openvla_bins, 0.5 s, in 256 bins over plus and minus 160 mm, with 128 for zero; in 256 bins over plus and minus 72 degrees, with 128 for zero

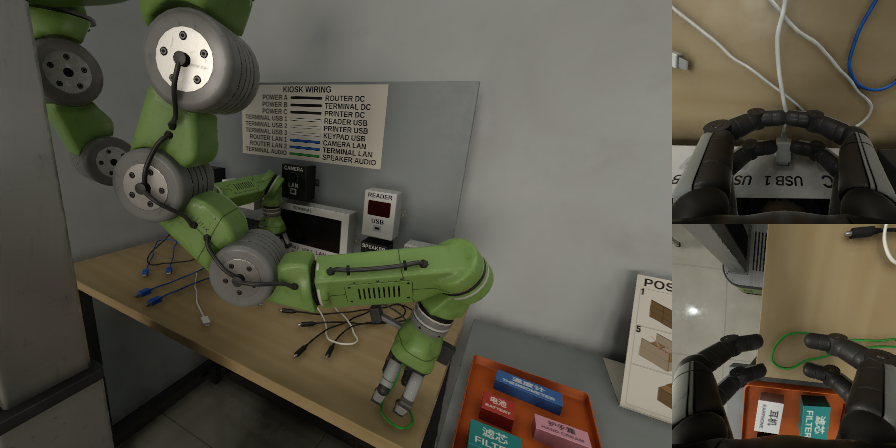R 94 287 570, -33 87 37, 36 -25 90, 40, tips 18 -28 131, 18 28 131, -18 28 131, -18 -28 130. L -219 111 1154, -3 94 33, -87 -19 46, 0, tips 19 6 129, 18 -4 129, -18 -14 130, -18 14 130. Base. Camera 1336, 6 -96 -28

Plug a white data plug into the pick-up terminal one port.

128 128 128 128 128 128 81 128 128 128 128 128 128 128 128 128 128 128 128 132 125 134 129 128 127 0 128 128 128 128 128 128 128 128 128 128 128 128 128 128 128
